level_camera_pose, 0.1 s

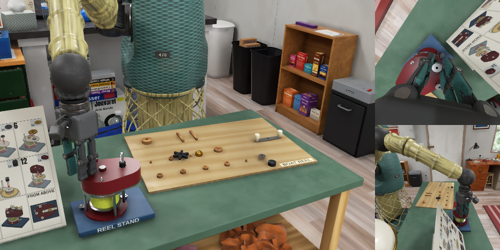R -242 479 782, 0 100 0, -81 0 59, 24. Camera 631, 1 42 91, 100 -2 0
R440620445500600500419500559024

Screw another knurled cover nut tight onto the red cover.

R440620446500600500401500515024
